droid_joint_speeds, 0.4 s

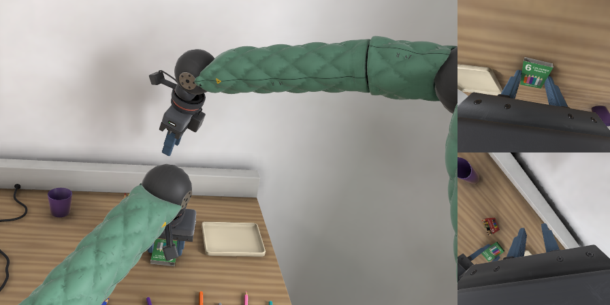R joints -34 130 21 87 -68 57 -2, 862 -604 168, 33 -10 -94, 30 -93 21, 32. L joints 76 -15 -72 71 -121 85 26, 743 -473 19, 23 -31 -92, 80 60 0, 48. Torso joints 462. Camera 180 185 697, 49 -74 -46, -79 -60 13

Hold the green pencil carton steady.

[0.00, 0.00, 0.00, 0.00, 0.00, 0.00, 0.00, 0.71, 0.06, -0.01, 0.04, -0.01, 0.04, 0.07, 0.02, 0.59, 0.000]
